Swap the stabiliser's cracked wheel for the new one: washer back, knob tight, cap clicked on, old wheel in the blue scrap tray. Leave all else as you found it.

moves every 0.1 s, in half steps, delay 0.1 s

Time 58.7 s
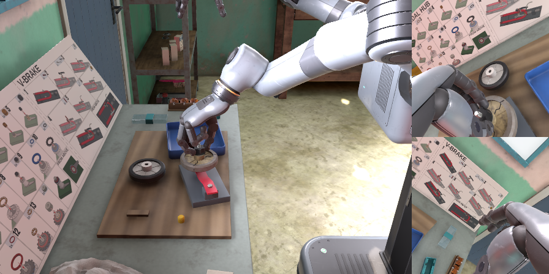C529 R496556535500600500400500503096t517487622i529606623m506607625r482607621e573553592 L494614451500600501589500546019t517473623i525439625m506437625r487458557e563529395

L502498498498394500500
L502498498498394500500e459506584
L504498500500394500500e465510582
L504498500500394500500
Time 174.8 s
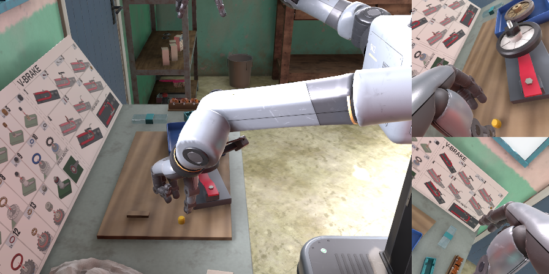C529 R496556535500600500400500503096t517487622i529606623m506607625r482607621e573553592 L485622411500600500562500422036t517480623i526427625m506427624r487460566e578546370

L500538496i500505500m500504501
L500536496t500497501i500505500m500504501
L500528498t500497500i500505500m500505500
L500520500t500497501i500505500m500506500
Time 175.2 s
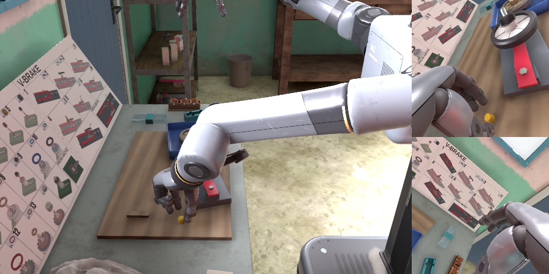C529 R496556535500600500400500503096t517487622i529606623m506607625r482607621e573553592 L485630410501600500562499422026t517476624i525434625m506432625r487460566e577548370

L500512502t500495500i500505500m500506500
L500508500i500505500m500505500
Lt500495500i499505500m500506500
Lt500495500i499506500m500506500
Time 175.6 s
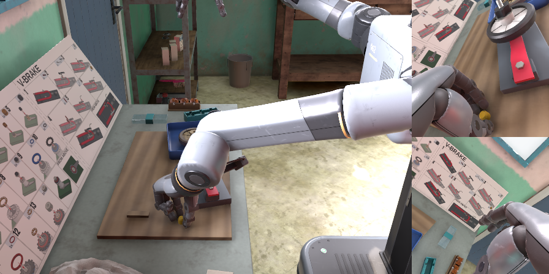C529 R496556535500600500400500503096t517487622i529606623m506607625r482607621e573553592 L485632410500600500562500422015t517471624i525440625m506439625r487460566e576549370

Lt500495500i499506500m500506500
Lt500494500i499506500m500506500
Lt500496499i500503499m500501499
L502504498t501491497i500504498m500502498r500500498
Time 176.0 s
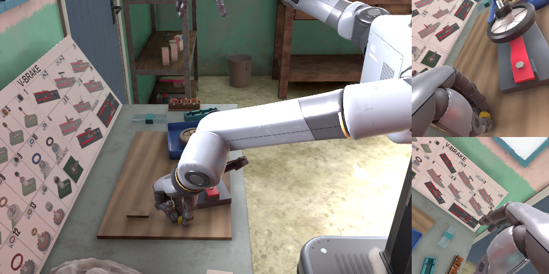C529 R497556535500600500400500503096t517487622i529606623m506607625r482607621e573553592 L485632410500600500562500422007t517468625i524444626m506446625r487460566e576549370

Lt501486495i500506497m500504497r500500497
Li499507496m500505497
Lt502487496i499510496m500506497r500500497
L502494502500496500500r500500497
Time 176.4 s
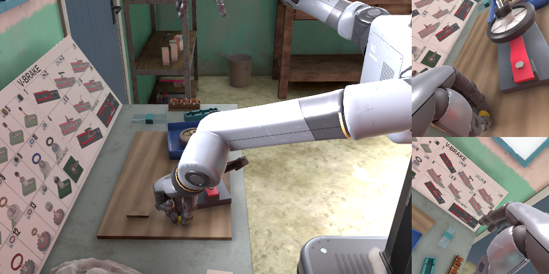C529 R496556535500600500400500503096t517487622i529606623m506607625r482607621e573553592 L485632410500600500562500422005t516465623i524443625m506446624r487460564e576549370

L502476506500492500500i499510497
L505456522500486500500m500505498r500500497e516470501
L512442543500482500500e520460503
L517436563500482500500e520460505
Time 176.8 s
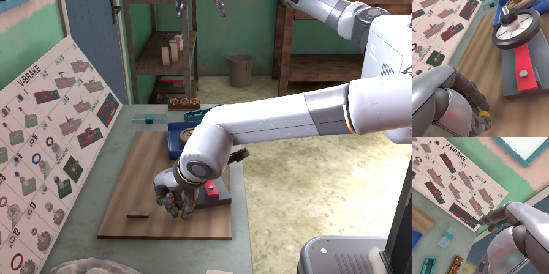C529 R496556535500600500400500503096t517487622i529606623m506607625r482607621e573553592 L485627412501600500567500426004t517466623i524443625m506447624r487460561e578546370

L520436573500482500500r500499498
L522438579500480500500
L522442581500480500500
L521446583500480500500r500499499
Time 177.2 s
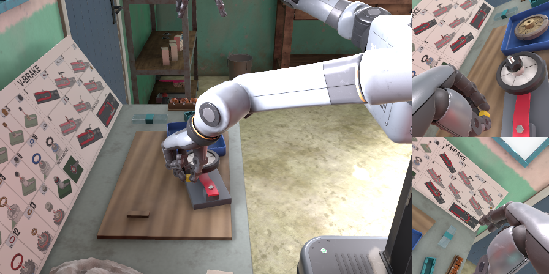C529 R496556535500600500400500503096t517487622i529606623m506607625r482607621e573553592 L490612429500600500578500437004t517466623i524444625m506447624r487459558e582536372

L522450581500480500500e497466524
L520464571500480500500e493474522
L517480559502480500500e487490513
L510500537502484500500e486502507
